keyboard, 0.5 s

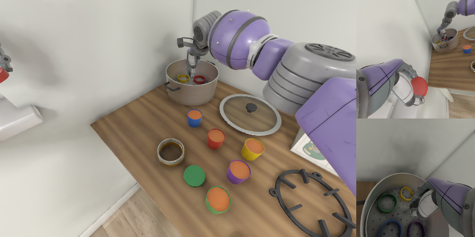R 59 314 565, 0 100 0, -12 0 99, 15, tips 15 31 124, 24 60 125, 7 62 125, -10 43 56. L -327 119 208, 0 100 0, -13 0 -99, 52, tips 15 -14 124, 24 -81 125, 6 -81 126, -10 -43 56. Base. Head 3 47. Camera 1270, 0 73 68, 100 0 0

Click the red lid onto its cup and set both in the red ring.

R> f1 z5 thumb -2 -22 6 index 3 11 3 middle 1 13 5 L> x15
